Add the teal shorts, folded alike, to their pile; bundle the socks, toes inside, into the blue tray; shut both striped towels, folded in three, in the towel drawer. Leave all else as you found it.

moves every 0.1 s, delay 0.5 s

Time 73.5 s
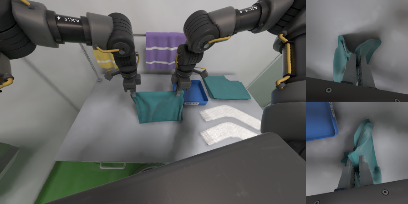C552 R531595340499600503505503400010e589506330 L473595338499600503495497600006e424507303 E485552

R476479519506492501500 L478479503506492502500e488479483
R474481519507492502500 L477482502506491502500e486484486
R472483520507492502500 L475484503506491501500
R471487521507491502500 L476487503507491502500
R471489521507491502500 L476489504507491502500
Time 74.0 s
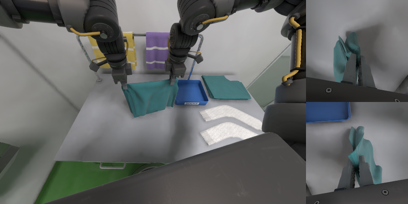C552 R521582348497599510515511402010e581496326 L464582339497599511485489598006e418496296 E485552

R471491521508491502500 L477491503507491502500
R472492520508491502500 L478493502507491502500
R476495516506492501500 L481495502506493502500
R482497512505495501500 L486496502504495501500
R491499506 L493498501502497500500
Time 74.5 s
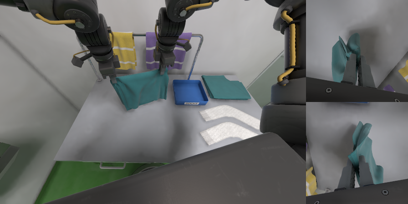C552 R507575358492598520529521407010e571493326 L453575341492597521471478593006e411491290 E485552

R497499502501499501500
L500499499
hold
hold
R500500500
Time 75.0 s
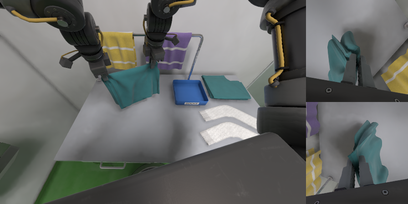C552 R498572365488595528538530413010e564493327 L445572342488595528462470587006e406490288 E485552

hold
hold
hold
hold
hold
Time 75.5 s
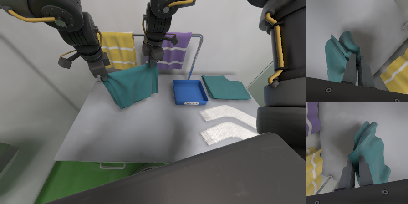C552 R497572366487595528538530413010e563493327 L444572342488595528461470587006e405490288 E485552

hold
hold
hold
hold
hold
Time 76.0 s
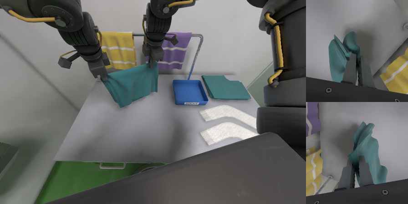C552 R497572366487595528538530413010e563494327 L444572342488595528461470587006e405490288 E485552

hold
hold
hold
hold
hold
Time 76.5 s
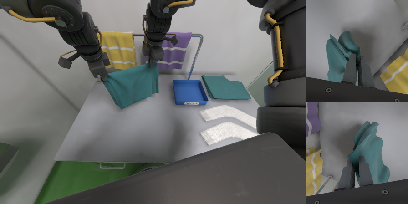C552 R497572366487595528538530413010e563494327 L445572342488595528461470587006e405490288 E485552

hold
hold
hold
hold
B500500499
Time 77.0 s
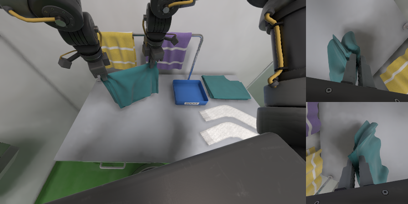C552 R497572366487595528538530413010e563494327 L445572342488595528461470587006e405490288 E485552

B500500495
B500500488
B500500481
B500500475
R502499500 L502499500 B500500470
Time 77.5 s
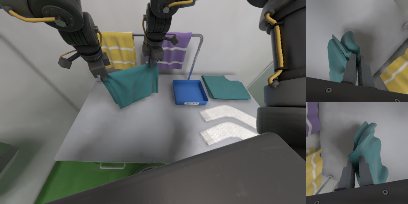C552 R497572366487595528538530413010e563494327 L445572342488595528461470587006e405490288 E485552

B500500464
B500500458
L501500500 B500500452
B500500448
R502500500 B500500443
